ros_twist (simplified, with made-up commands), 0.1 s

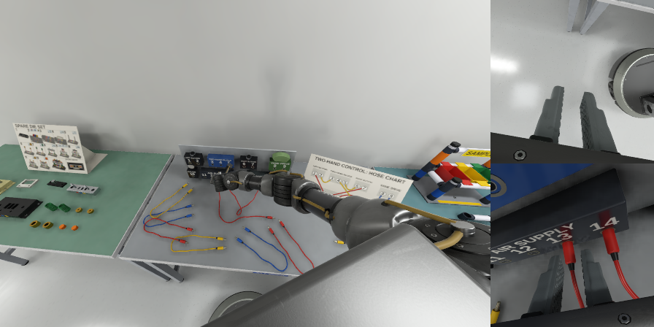R 716 -117 76, 66 -10 -75, -42 -87 -25, 20. L 331 583 341, 22 -12 -97, -48 -88 0, 20. Base. Head -21 46. Camera 127 -28 812, 65 -26 -72, -37 -93 0

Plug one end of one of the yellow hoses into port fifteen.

right_twist: {linear: {x: -0.157, y: -0.093, z: 0.082}, angular: {x: -0.07, y: 0.08, z: 0.40}}
right_gripper: {position: 0.020}
left_twist: {linear: {x: 0.000, y: 0.000, z: 0.000}, angular: {x: 0.00, y: 0.00, z: 0.00}}
left_gripper: {position: 0.020}
cmd_vel: {linear: {x: 0.000, y: 0.000}, angular: {z: 0.00}}
head: {pan: 0.00, tilt: 0.00}
